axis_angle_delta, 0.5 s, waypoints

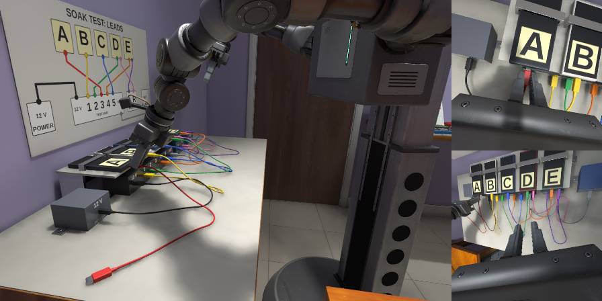R 503 -233 305, 39 29 -87, 0 -95 -31, 17. L 692 123 98, 48 -13 -87, -25 -97 0, 11. Base. Camera 516 772 321, -8 -95 -29, -100 8 2

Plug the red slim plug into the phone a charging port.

right position: 0.1 0.0 0.0
left position: 1.4 -0.5 0.0; rotation: 0.34 -0.94 0.00 0.5; gripper: 0.0
base: 0.0 0.0 0.0
